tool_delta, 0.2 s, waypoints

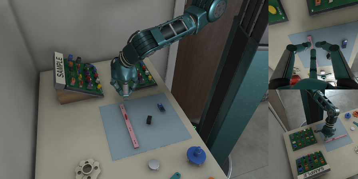R -36 533 566, -1 100 1, 91 1 -41, 15, tips 0 -16 153, 14 8 152, -14 8 153. Base. Camera 1370, 0 67 74, 100 0 0

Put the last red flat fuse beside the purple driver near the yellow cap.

R458528502499499482501t500500500i500500501m500500500 B501500500
